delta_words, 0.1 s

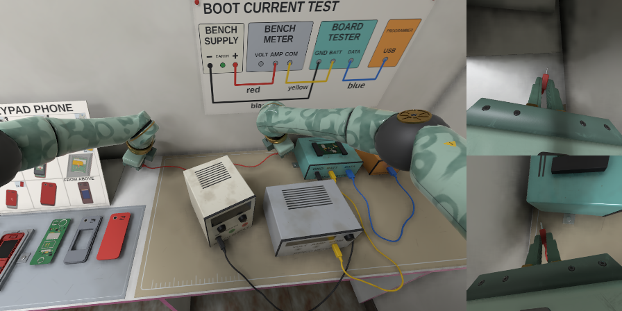R 166 514 520, 30 89 34, 42 20 -89, 11. L -311 526 472, -36 90 24, 23 -16 96, 11. Base. Head -5 46. Camera 1378, 0 72 69, 100 0 0

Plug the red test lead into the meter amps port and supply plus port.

R up 51 near 3 tipaway 0 close 10 L up 36 near 2 tipaway 0 close 11 B500500500 E499500
